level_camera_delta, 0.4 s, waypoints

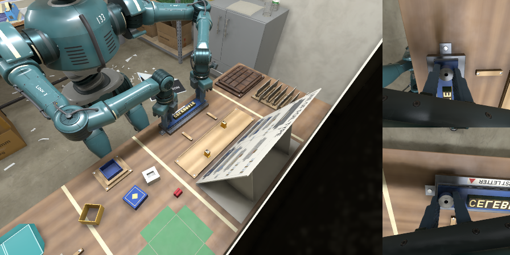R -98 640 576, -1 100 0, 44 1 90, 25. L 42 639 725, 0 100 0, 52 0 -85, 24. Base. Camera 1534, 0 76 65, 100 0 0

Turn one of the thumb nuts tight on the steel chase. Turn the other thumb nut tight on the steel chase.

R500500501500545500475 L499500500500518500476 B500500500
